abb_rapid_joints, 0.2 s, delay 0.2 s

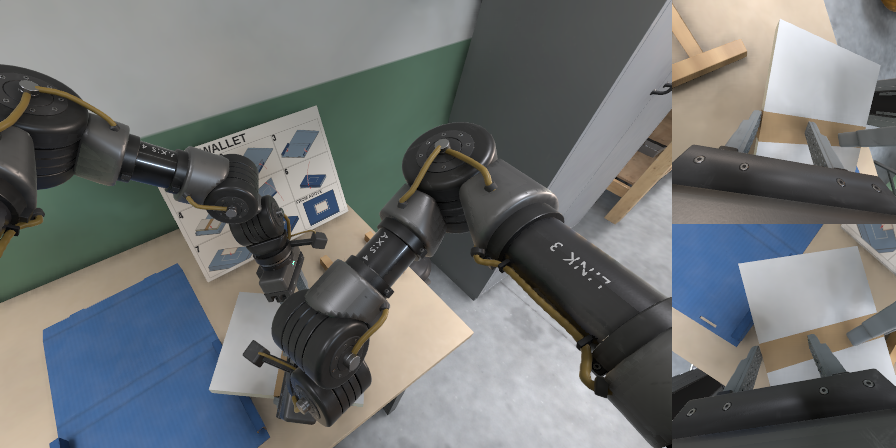R joints 85 -15 -118 123 -63 -47 -43, 313 87 913, 28 39 -88, 96 -14 25, 65. L joints 95 15 -127 98 -37 18 -100, 447 67 912, -27 -31 -91, -96 11 25, 62. Torso joints 816. Base. Head 0 48. Camera 129 0 1510, 67 0 -74, 0 -100 0
T_ROB_R: MoveAbsJ [85.3,-14.6,-118.4,122.7,-62.9,-46.7,-43.4], vmax, fine, tool0;
T_ROB_R: g_MoveTo 64.6;
T_ROB_L: MoveAbsJ [94.8,15.0,-127.3,98.1,-37.2,18.4,-100.1], vmax, fine, tool0;
T_ROB_L: g_MoveTo 62.1;
Set_torso [816.4];
Set_base [0.0,0.0,0.0];
Set_head [-0.1,48.1];

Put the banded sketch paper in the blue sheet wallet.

T_ROB_R: MoveAbsJ [85.7,-14.9,-118.7,122.5,-63.7,-47.5,-42.7], vmax, fine, tool0;
T_ROB_R: g_MoveTo 61.0;
T_ROB_L: MoveAbsJ [94.6,15.0,-127.3,98.2,-37.4,19.5,-99.9], vmax, fine, tool0;
T_ROB_L: g_MoveTo 58.6;
Set_base [0.4,0.0,1.0];
